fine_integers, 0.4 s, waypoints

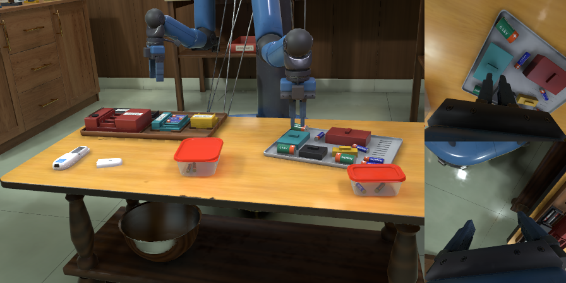R 389 -78 106, 11 5 -99, 12 99 6, 94. L 241 625 73, 0 0 -100, -79 61 0, 16. Base. Camera 1022 1619 505, -42 -83 -36, -88 47 -6
38938,-7805,10645,1931,30292,844,9400,24080,62463,7348,-13814,28207,-54,1593,0,0,0

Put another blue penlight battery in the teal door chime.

38941,-7789,10635,1932,30292,835,9400,17495,72267,6840,-20011,24220,56,1593,-6,7,2
